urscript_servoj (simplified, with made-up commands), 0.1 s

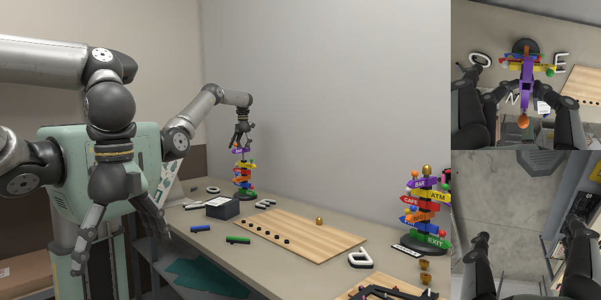R joints -37 142 61 118 -77 38 74, 443 -195 266, 0 0 -100, 0 100 0, 126, tips 0 -75 145, 23 74 147, 0 74 147, -23 74 147. L joints 15 129 -96 49 -46 76 -149, -52 856 282, 0 -2 -100, 98 -19 0, 17, tips 0 19 143, 23 -78 144, 0 -16 145, -23 -89 140. Torso joints 717. Base. Camera 880 -448 485, -63 77 -13, 78 63 -4
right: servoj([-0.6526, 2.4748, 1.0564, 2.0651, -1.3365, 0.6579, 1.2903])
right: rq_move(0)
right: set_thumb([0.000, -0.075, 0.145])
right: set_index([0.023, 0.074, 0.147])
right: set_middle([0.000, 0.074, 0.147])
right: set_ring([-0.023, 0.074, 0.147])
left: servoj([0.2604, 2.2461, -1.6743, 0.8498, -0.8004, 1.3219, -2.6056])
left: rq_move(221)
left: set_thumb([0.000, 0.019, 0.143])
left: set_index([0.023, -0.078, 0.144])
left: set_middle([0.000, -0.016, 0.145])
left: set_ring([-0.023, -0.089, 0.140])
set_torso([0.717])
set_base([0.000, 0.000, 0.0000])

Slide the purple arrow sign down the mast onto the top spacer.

right: servoj([-0.6534, 2.4773, 1.0565, 2.0636, -1.3362, 0.6580, 1.2909])
left: servoj([0.2725, 2.2464, -1.6683, 0.8656, -0.8045, 1.2974, -2.6027])
left: rq_move(251)
left: set_thumb([0.000, -0.011, 0.127])
left: set_index([0.023, -0.078, 0.145])
left: set_middle([0.000, 0.029, 0.115])
set_base([0.000, 0.000, -0.0003])
